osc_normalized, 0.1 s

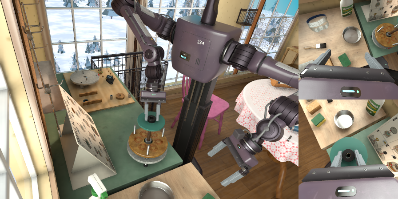R 452 49 233, 34 36 -87, 74 -68 0, 39. L 492 394 258, 44 -36 -83, -64 -77 0, 110. Base. Camera 1032 480 836, -64 -51 -57, -67 73 11

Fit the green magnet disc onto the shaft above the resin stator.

[-0.003, 0.000, -0.020, 0.000, 0.000, 0.000, 1.00, 0.000, 0.000, 0.000, 0.000, 0.000, 0.000, -1.00, 0.000, 0.000, 0.000]
